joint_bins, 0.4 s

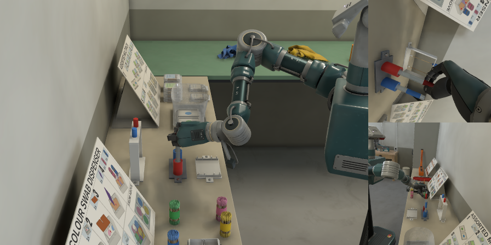R joints 105 13 -120 117 25 -94 47, 560 2 149, 66 -66 -37, 71 71 0, 10, tips 16 35 124, 24 60 125, 7 59 125, -10 42 56, -22 42 51. Torso joints 621. Base. Camera 134 1177 854, 29 -84 -46, -94 -33 1

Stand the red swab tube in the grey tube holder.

126 127 127 127 126 128 129 0 128 128 128 128 128 128 128 128 128 128 128 128 128 128 128 128 128 128 128
